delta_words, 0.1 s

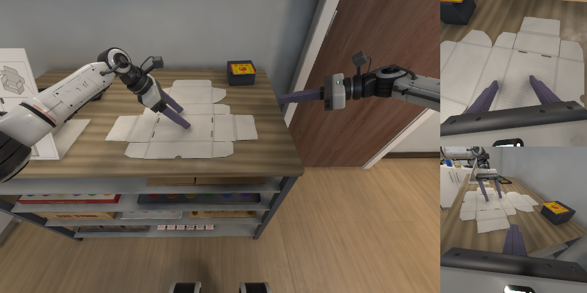R 217 329 504, -83 42 36, 39 0 92, 0. L -139 403 502, 50 84 21, 39 0 -92, 89. Base. Head 0 49. Camera 1243, 0 75 66, 100 0 0

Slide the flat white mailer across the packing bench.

R down 7 tipaway 0 open 1 L right 27 down 15 near 28 tipnear 1 cw 1 tipleft 1 open 1 B500500500 E501500
